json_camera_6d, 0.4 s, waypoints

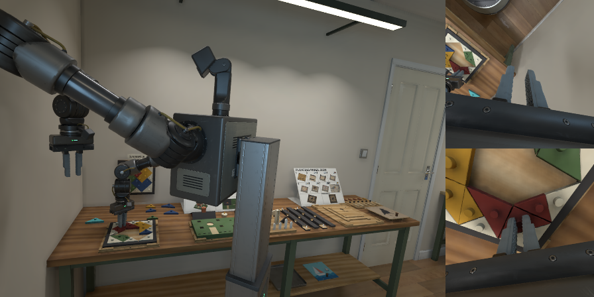R -524 394 1191, -8 99 14, -56 7 -83, 10. L -483 76 738, -7 99 14, -66 6 -75, 19. Base. Camera 1434, 8 -99 -14
{"right": {"position": [-0.524, 0.394, 1.191], "rotation": [0.827, 0.145, -0.543, -0.556, 0.074, -0.828], "gripper": 0.010}, "left": {"position": [-0.483, 0.076, 0.738], "rotation": [0.752, 0.146, -0.643, -0.655, 0.059, -0.753], "gripper": 0.019}, "base": [0.000, 0.000, 0.000]}

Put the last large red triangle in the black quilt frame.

{"right": {"position": [-0.524, 0.393, 1.191], "rotation": [0.827, 0.145, -0.543, -0.556, 0.074, -0.828], "gripper": 0.025}, "left": {"position": [-0.483, 0.076, 0.738], "rotation": [0.752, 0.146, -0.643, -0.655, 0.059, -0.753], "gripper": 0.019}, "base": [0.000, 0.000, 0.000]}
